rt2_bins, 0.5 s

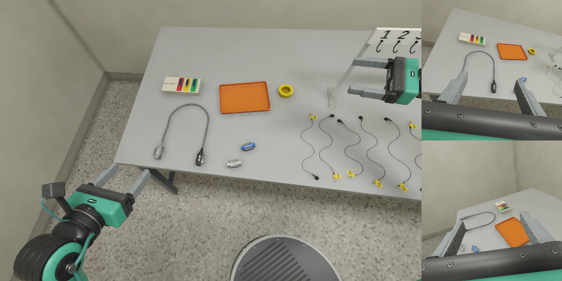R 495 -412 323, 81 58 -13, 58 -82 -4, 90. L 599 197 324, 56 -67 -48, -73 -68 10, 77. Camera 350 78 792, 40 -16 -90, -54 -84 -9

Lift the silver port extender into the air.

0 144 161 113 123 136 132 56 124 55 73 171 173 153 93
